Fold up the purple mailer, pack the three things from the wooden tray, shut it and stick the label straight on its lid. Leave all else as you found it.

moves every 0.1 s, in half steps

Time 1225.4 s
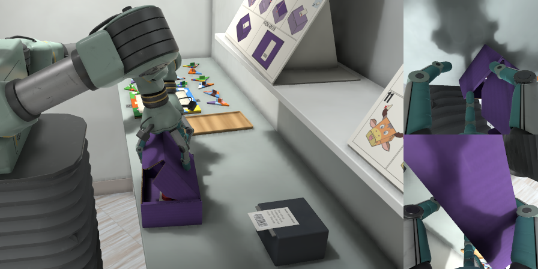C526 R482627481522597504436511576099t500443646i549528646m446523645e477539416 L478637511506592461594482470079t500548647i541476647m459475646e433589590

R486532494498498510500m518510501
R484532495497498517500i493495501m519511501
R476532492497498520500t500511501m521511502
R466530490m522512501e510522502 Lm510499501
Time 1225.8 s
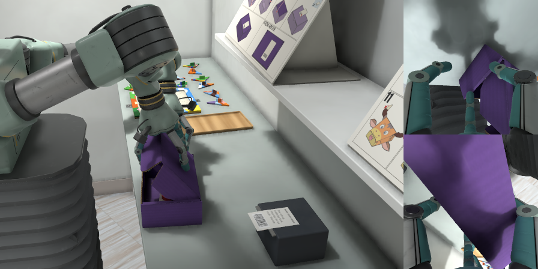C526 R481628481524597505437512576100t500442646i549528646m446522646e477540416 L478637511506592461594481470079t500548647i541476647m459475646e433589590

R465530489t500512501m523513501
Rt500514500m524515500 Lm510500501
Rt500516500i490494502m526517500
R477528489t500517500m528518499
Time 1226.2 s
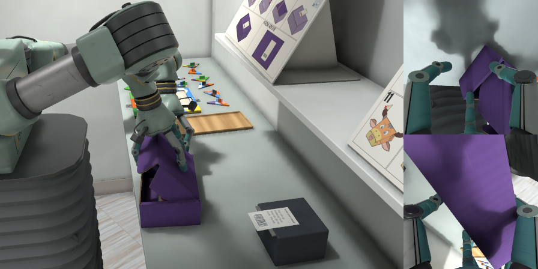C526 R480628481525597505436512576102t500440647i551529646m444520646e477538417 L478638511505592461594482470080t500548647i541476647m459474646e433589590

Rt500518500i489493502m529519499 Lm510501501
Ri488492501m530518498
Rt500515499i486491500m530517497 Lm510502502
Rt500497500m523512496
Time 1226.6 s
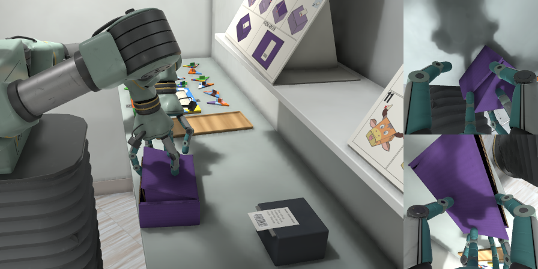C526 R477631480519598504436509577085t500457646i548528648m460535646e478541416 L478638511506592461594482470080t500548647i541476647m459475646e433589590

Rt500490500m517508497 Lm509502502
Rt500489500i489494499m513505498
Rt500493500m509501499
Ri489494498m506499500
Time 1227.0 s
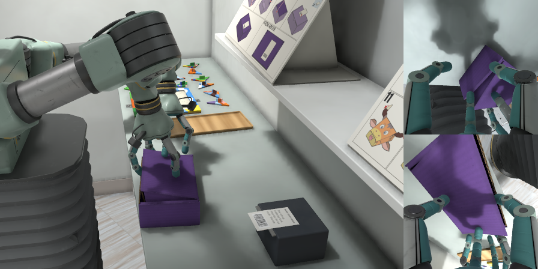C526 R477631480517598505436507577091t500447647i548528648m467540645e478542415 L477637511506592461594482470080t500548647i541476647m459475647e433589590

Rm503498501
Ri490494498m501497501
Ri490494498m499496502
Rm498495502 Lm508502501
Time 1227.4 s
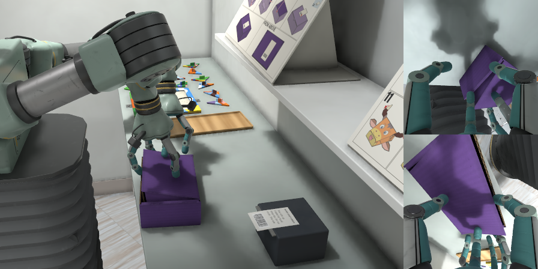C526 R476631480516599505435507576091t500445647i547527647m465539645e478542415 L477637511506592461594481470079t500548647i541476647m459476647e433589590

Ri491495498m497495502
Ri494497499m496495501 Lm509500501
Rm494495501 Lm509499501
R501504497496502502500i496498500m494495501
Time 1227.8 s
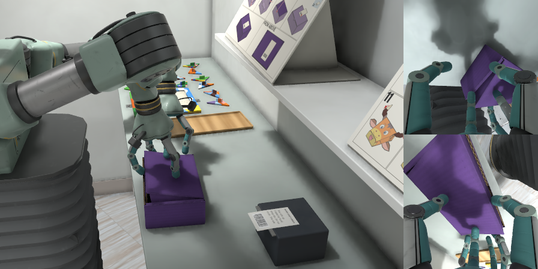C526 R476631480516599504435507576088t500445647i544524646m461534647e479542416 L478638511506592461594481470079t500548647i541476647m458478647e433589590

R495504491496504506500i497499500m494496501
R489504488497506511500i498500500m495497500 Lm509498501
R484506486497506515500i499500501m497499500
R483508489497504520500i503502501m498497500
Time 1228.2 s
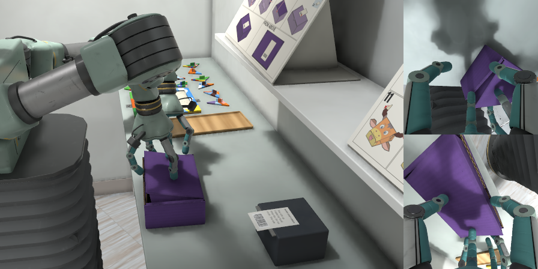C526 R475632479512599502436505577091t500445647i542524646m452532647e479543415 L478638511506592461594481470080t500548647i541476647m458477647e433589590

R482510491496502522500i505503501m500495500 Lm510498501
R481510494497500520500m501495500 Lm510497501
R484512495i503502500m503496500
R487514497497500508500
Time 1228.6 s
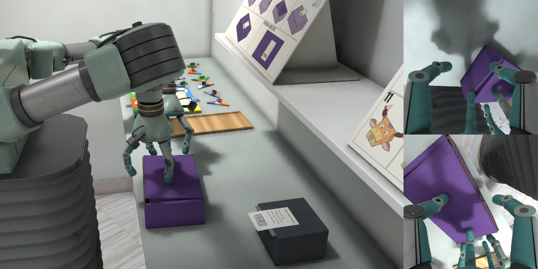C526 R472633478502600501437500577095t500445647i546527647m449527646e480545414 L478638511506592461594481470080t500548647i541476647m458477646e433589590

R492516497m504498500
R494516496m505499501
R496516497 Lm510497501
R498512496m506500501
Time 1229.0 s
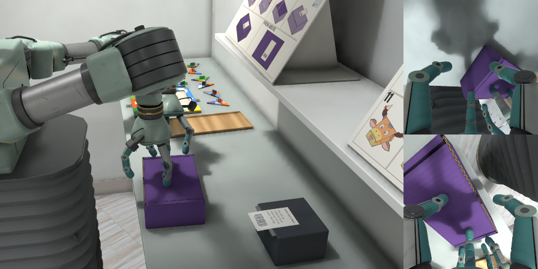C526 R471635478500600501437500578094t500445647i547527647m450526647e481547414 L478638511506592461594481470080t500548647i541476647m458477646e433589590

Rm506501500 Lm510496501
R498508496
hold
R498506496498500501500m505501500
hold
Rm504502501
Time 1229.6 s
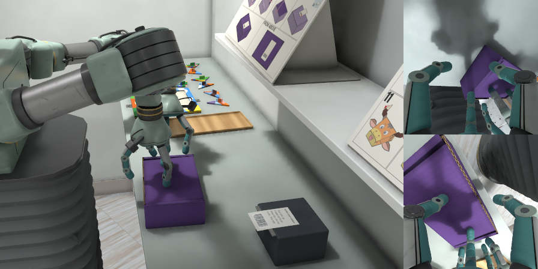C526 R471635478501600501437500578093t500445647i547527647m453527646e481547414 L478638511506592461594481470080t500548647i541476647m458477646e433589590

Lm510495501
hold
R498504496m503501501
R499498498
R501492497m502501501
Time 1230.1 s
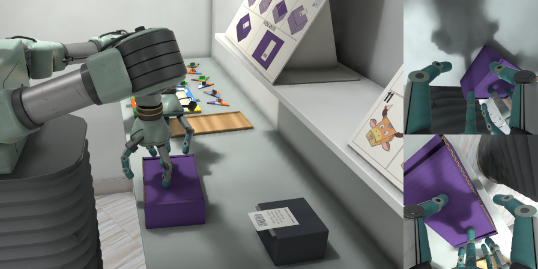C526 R471635478500600501437500578093t500445647i547527647m453528647e481547414 L478638511506592461594481470080t500548647i541476647m458476646e433589590

R502484499
R504474500m501500500
R509462500m498499499
R511460499 Lm511495500
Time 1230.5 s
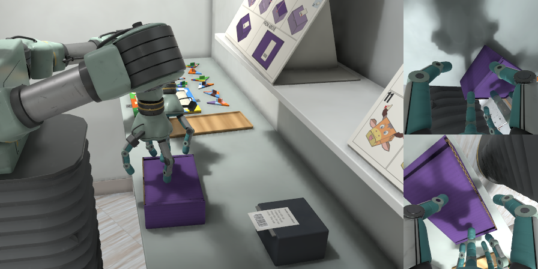C526 R472631478500600500437500578093t500445647i547527647m454528647e480545414 L478638511506592461594481470080t500548647i541476647m458476646e433589590

R509470500
hold
Rm499500500
Lm511495501
R499498498
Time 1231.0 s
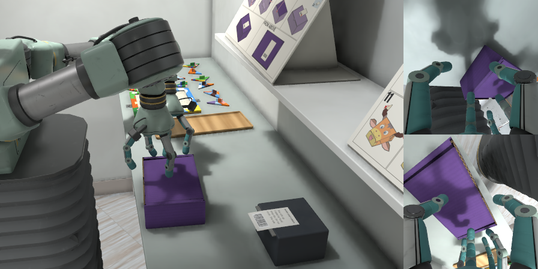C526 R473629478500600500437500578093t500445647i547527647m453527647e479543413 L478638511506592461594481471080t500548647i541476647m458476646e433589590

hold
R499496498t500506500i495497500m506496500 L497512499t500493500i494504500m510501501
R501492497t500512500i490494500m510494500 L498506501t500488500i490506500m512505501
R500484496t500511500i490494500m510494500 L495492507508496498500t500488500i490506500m511506501
R500474491t500512500i490494500m510494500 L485474519513488500500t500488500i489506500
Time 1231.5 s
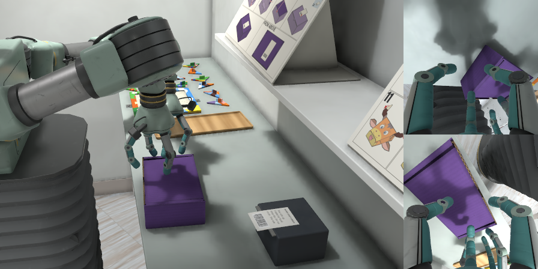C526 R473627478500600500437500578072t500456647i538522647m462522647e479543413 L478638512506592462594482471061t500536647i532481647m463479647e433589590

R513468486504496498500t500512500i490494500m510494500 L474458533522476504500t500488500i489506500m511505500
R545470479515486490500t500512500i489494500m510494500 L455442548532460510500t500489500i489506500m511506500
R584474471526472480500t500512500i489494500m511494500 L441440557539446516500t500494500i495503500m511506500
R620480457534460469500t500513500i489494500m511494500e495516384 L434444560544438520500t500499500m507504500
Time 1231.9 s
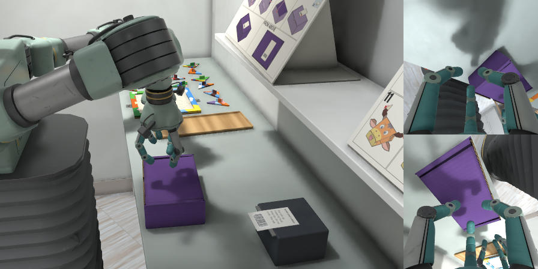C526 R481623475505600508431498572043t500471647i526515647m474515647e478541406 L471630520507598479599491489036t500524647i522487647m476486647e431581592

R642482443538450460500t500512500i489493500m511494500e489528364 L437452557543438518500t500494498i493504497m505503497
R655482425539442449500t500505499i493496498m506496498 L448464547536448518500t500499500i498501500m502501500
R655480408538434438500t500502500i498498500m502499500 L461474533527462513500t500497499i497502499m504502499
R648478386534428426500t500504498i495497498m504498498 Lt500495498i494504497m509505497
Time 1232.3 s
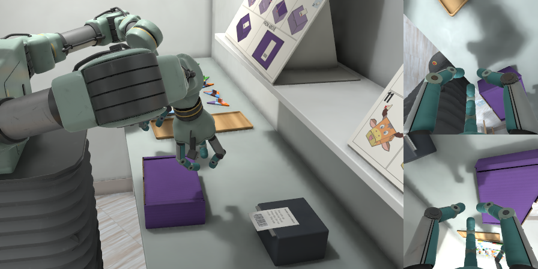C526 R505621465523591533412506547026t500479646i518511646m481511646e476546383 L463625528501600498599499515028t500521646i519489646m480488646e431572591

R633478369530426417500t500512495i487492493m513493494 L488490506509490504500t500501501i501500501m501501501
R610482354524426407500t500500501i499500500m501500500e411590316 Lt500503501m499499501
R580486354517430406500t500503499i495497498m505497498
R548492370510442414500t500494503i506504504m495503504
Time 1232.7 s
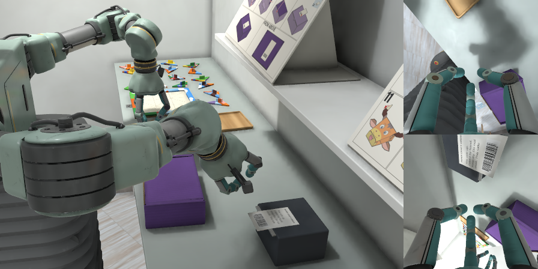C526 R523618445543569558411543515013t500485645i512507644m487508644e464559355 L462624528500600501598500518029t500523646i520489647m481489646e432571591

R521494392507454425500t500497501
R507496409504460433500e425544424
R497498423503468440500i502501501
R489496434502474447500
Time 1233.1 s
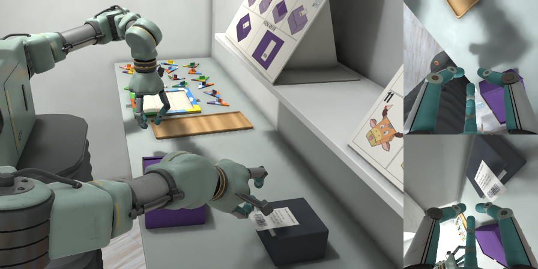C526 R525617431551551570430572499022t500481646i516510647m484510647e451568340 L462624528500600501598500517030t500523646i520489647m480489646e432570590

R483496444501478453500e443560455
R479498450501480457500e441572456
R478498453501480457500e442580462 Le502502499
R475498455499482458500e442572469
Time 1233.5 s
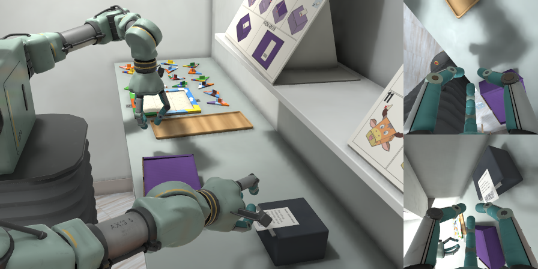C526 R522617423553538576449586493022t500481646i516510647m484510647e441577332 L462624528500600501598500517030t500523646i520489647m480489646e432570590

R470498459499484458500
R467498461500484460500
R464500465500484460500
R462500465500484460500
